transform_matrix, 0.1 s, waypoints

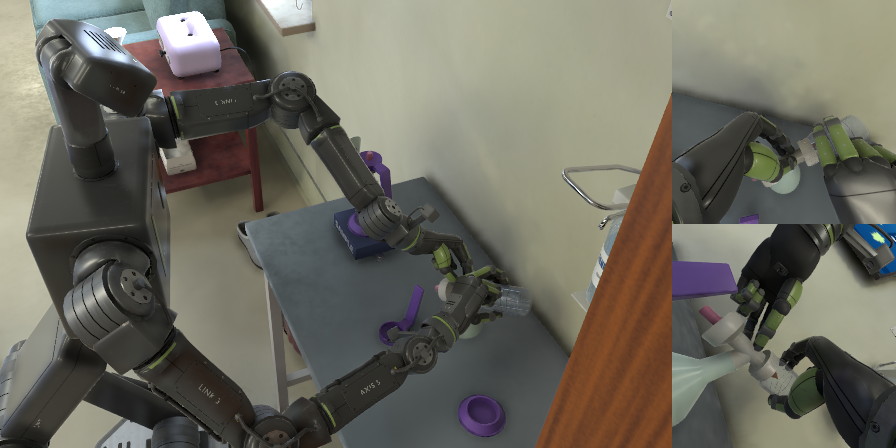R 694 -104 123, 91 15 -39, 20 66 72, 44, tips 15 17 124, 23 76 125, 6 75 125, -10 42 56, -22 42 51. L 649 -43 103, 35 -62 -70, -79 -60 13, 4, tips 19 -36 124, 23 -53 125, 7 -58 126, -10 -40 62, -21 -40 56. Base. Camera 242 -893 1095, 13 73 -68, 98 -17 0
right matrix: -0.366 0.204 0.908 0.694 0.735 0.662 0.148 -0.104 -0.571 0.722 -0.392 0.123; gripper: 0.044; thumb: 0.015 0.017 0.124; index: 0.023 0.076 0.125; middle: 0.006 0.075 0.125; ring: -0.010 0.042 0.056; little: -0.022 0.042 0.051
left matrix: 0.500 -0.791 0.353 0.649 -0.506 -0.598 -0.621 -0.043 0.703 0.132 -0.699 0.103; gripper: 0.004; thumb: 0.019 -0.036 0.124; index: 0.023 -0.053 0.125; middle: 0.007 -0.058 0.126; ring: -0.010 -0.040 0.062; little: -0.021 -0.040 0.056
base: 0.000 0.000 0.000

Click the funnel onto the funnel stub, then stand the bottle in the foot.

right matrix: -0.367 0.208 0.907 0.693 0.734 0.664 0.145 -0.104 -0.571 0.719 -0.396 0.121; gripper: 0.030; thumb: 0.018 0.053 0.113; index: 0.022 0.057 0.121; middle: 0.005 0.059 0.120; ring: -0.010 0.043 0.056
left matrix: 0.502 -0.790 0.352 0.649 -0.509 -0.599 -0.619 -0.044 0.700 0.131 -0.702 0.099; gripper: 0.000; thumb: 0.016 -0.043 0.122; middle: 0.006 -0.051 0.123; little: -0.020 -0.039 0.057
base: 0.000 0.000 0.001
